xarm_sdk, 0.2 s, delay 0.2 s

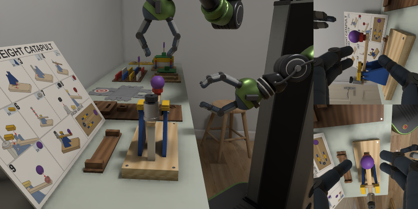R 449 -164 1001, 0 1 -100, -76 65 0, 46, tips 0 -32 145, 12 31 146, -12 31 147. L 374 -41 887, 76 -64 -4, -3 2 -100, 42, tips 0 30 145, 12 -29 146, -12 -29 146. Base. Camera 868 399 1069, -56 -77 -31, -81 59 0
right.set_servo_cartesian([449.1, -163.8, 1001.0, 179.9, 0.3, -130.5])
right.set_gripper_position(311)
right.move_thumb(0.0, -32.0, 144.9)
right.move_index(11.5, 31.4, 146.4)
right.move_middle(-11.5, 31.1, 146.5)
left.set_servo_cartesian([373.9, -40.8, 887.2, -92.0, 0.1, -130.1])
left.set_gripper_position(282)
left.move_thumb(0.0, 30.0, 145.5)
left.move_index(11.5, -29.2, 146.0)
left.move_middle(-11.5, -28.6, 146.2)
base.move(0.0, 0.0, 0.0)

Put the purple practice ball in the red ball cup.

right.set_servo_cartesian([445.9, -167.1, 1003.7, 179.8, 0.1, -130.5])
right.set_gripper_position(312)
right.move_thumb(0.0, -32.3, 144.9)
right.move_index(11.5, 31.6, 146.3)
right.move_middle(-11.5, 31.0, 146.5)
left.set_servo_cartesian([374.4, -40.5, 887.1, -92.1, 0.1, -130.1])
left.set_gripper_position(283)
left.move_thumb(0.0, 30.3, 145.5)
left.move_index(11.5, -29.0, 146.0)
left.move_middle(-11.5, -28.7, 146.1)
base.move(-0.1, -0.1, 0.0)
